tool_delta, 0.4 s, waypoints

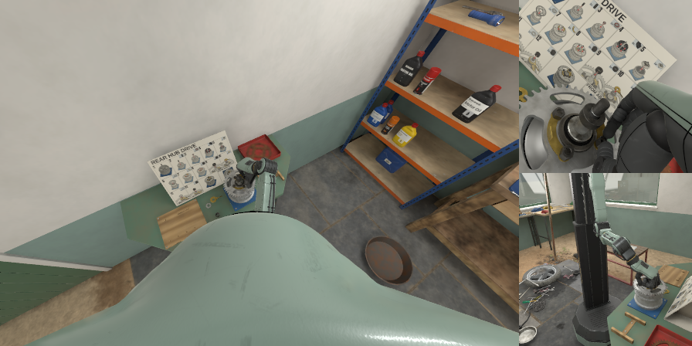R -76 850 506, -5 100 5, -69 -7 72, 0, tips 22 43 128, 24 70 131, 8 52 83, -13 49 74. Base. Head -3 58. Camera 992, 0 85 53, 100 0 0

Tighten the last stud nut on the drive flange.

R500497500500495554500t501509496i501491495m500501494r500501495 B500500500
